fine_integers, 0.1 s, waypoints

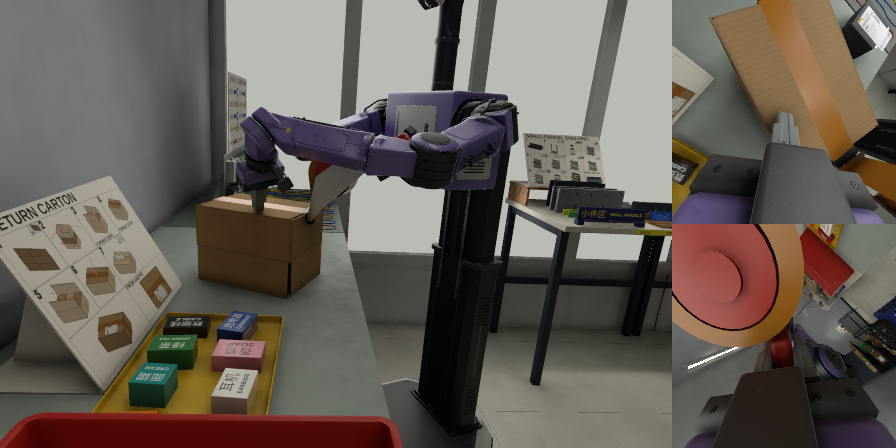R 363 195 327, 70 71 0, -43 43 -79, 26. L 579 67 211, -8 -52 -85, -98 -13 17, 0. Base. Camera 820 1062 438, -39 -88 -25, -92 39 5
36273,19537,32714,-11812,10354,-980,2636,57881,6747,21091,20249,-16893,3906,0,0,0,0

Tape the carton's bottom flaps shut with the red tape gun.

36825,19301,30714,-11916,10296,-1185,1622,57898,6760,20085,20387,-16804,3692,0,2,0,-1
